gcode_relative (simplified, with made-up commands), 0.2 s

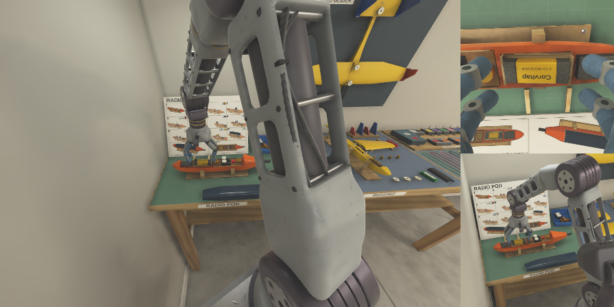R 801 -9 957, 1 1 -100, 45 89 2, 83, tips 19 -50 147, 18 50 147, -18 50 146, -18 -49 147. Base. Head -30 38. Camera 296 146 1368, 68 -40 -61, -51 -86 0

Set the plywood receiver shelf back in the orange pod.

G91 G1 X-2.3 Y1.4 Z0.1 A-2.2 B-3.7 C-0.2 S76.9
M100 (thumb) 0.0 3.1 0.0
M100 (index) 0.0 -5.1 0.0
M100 (middle) 0.0 -4.3 0.0
M100 (ring) 0.0 3.8 0.0
